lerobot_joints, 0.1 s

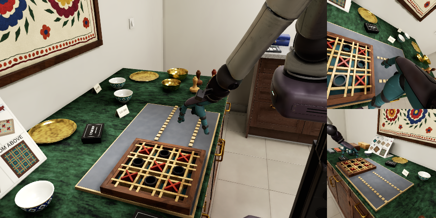R joints -72 54 -43 132 10 -9 65, 398 103 186, 0 1 -100, 88 -47 -1, 96, tips 15 -12 123, 24 106 124, 6 106 125, -10 40 66, -21 39 59. Torso joints 886. Base. Camera 256 861 643, 28 -84 -46, -95 -32 -1
{"j1.pos": -72.1, "j2.pos": 54.2, "j3.pos": -42.9, "j4.pos": 132.3, "j5.pos": 10.1, "j6.pos": -9.1, "j7.pos": 64.9, "grip.pos": 100, "thumb_x.pos": 15.1, "thumb_y.pos": -12.1, "thumb_z.pos": 123.0, "index_x.pos": 23.8, "index_y.pos": 106.1, "index_z.pos": 124.1, "middle_x.pos": 6.3, "middle_y.pos": 106.3, "middle_z.pos": 125.1, "ring_x.pos": -9.8, "ring_y.pos": 40.0, "ring_z.pos": 66.4, "little_x.pos": -21.5, "little_y.pos": 39.1, "little_z.pos": 59.3, "t1.pos": 885.9, "forward.pos": 0.0, "left.pos": 0.0, "turn_left.pos": 0.0}

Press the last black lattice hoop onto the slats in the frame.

{"j1.pos": -71.5, "j2.pos": 54.0, "j3.pos": -42.6, "j4.pos": 133.4, "j5.pos": 9.9, "j6.pos": -10.4, "j7.pos": 64.7, "grip.pos": 100, "thumb_x.pos": 15.2, "thumb_y.pos": -12.0, "thumb_z.pos": 122.6, "index_x.pos": 23.7, "index_y.pos": 106.1, "index_z.pos": 124.2, "middle_x.pos": 6.2, "middle_y.pos": 105.9, "middle_z.pos": 125.0, "ring_x.pos": -9.8, "ring_y.pos": 40.0, "ring_z.pos": 66.6, "little_x.pos": -21.3, "little_y.pos": 39.1, "little_z.pos": 59.3, "t1.pos": 885.9, "forward.pos": 0.0, "left.pos": 0.2, "turn_left.pos": 0.0}
